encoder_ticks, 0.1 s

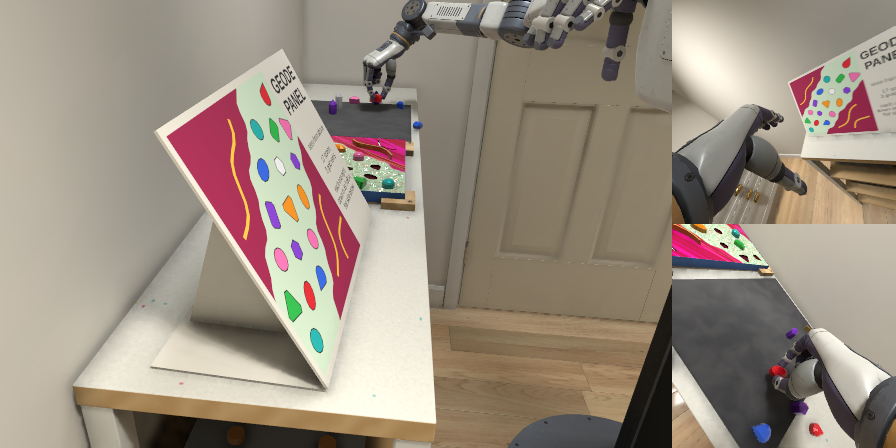R joints -39 62 66 41 97 -75 -75, 180 -833 906, 4 0 -100, 100 -6 4, 6, tips 15 31 124, 16 60 125, 6 44 68, -10 40 60, -21 39 55. L joints 126 17 -97 143 -113 99 -54, 381 22 1162, 34 0 -94, -94 -2 -34, 96, tips 15 12 123, 21 -106 124, 4 -106 125, -13 -107 122, -28 -104 102. Torso joints 739. Base. Camera 832 470 1257, -34 -82 -45, -93 37 2
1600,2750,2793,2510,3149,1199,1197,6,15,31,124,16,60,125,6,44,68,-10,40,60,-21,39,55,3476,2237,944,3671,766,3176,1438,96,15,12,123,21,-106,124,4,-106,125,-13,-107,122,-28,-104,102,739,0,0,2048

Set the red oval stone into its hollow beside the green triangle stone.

1547,2687,2830,2692,3125,1212,1309,0,16,42,120,18,50,122,6,44,66,-10,40,59,-21,39,54,3476,2237,943,3671,766,3176,1438,96,15,12,123,21,-106,124,4,-106,125,-13,-107,122,-28,-104,102,739,0,0,2048
